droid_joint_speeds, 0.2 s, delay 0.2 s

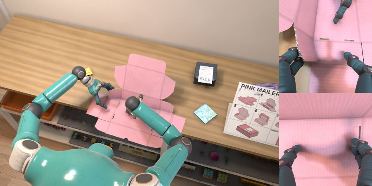R joints 64 30 -53 97 43 -95 157, 502 -64 20, 28 -3 -96, -2 -100 2, 120, tips 0 -69 145, 12 67 147, -12 68 147. L joints 57 42 -35 77 88 -78 28, 540 129 45, 0 -58 -81, -100 3 -2, 84, tips 0 52 146, 12 -53 147, -12 -44 147. Torso joints 468. Base. Camera -222 -340 1459, 50 19 -84, 29 -96 -4

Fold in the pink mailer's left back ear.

[0.09, -0.09, 0.11, -0.37, 0.32, -0.08, -0.24, 0.17, 0.000, 0.000, 0.000, 0.000, 0.000, 0.000, 0.000, -0.005, 0.000, -0.05, -0.03, -0.05, 0.42, -0.13, 0.05, 0.42, 0.33, 0.000, 0.000, 0.000, 0.000, 0.000, 0.000, 0.000, 0.000, 0.000, 0.000, 0.000, 0.000, 0.00]
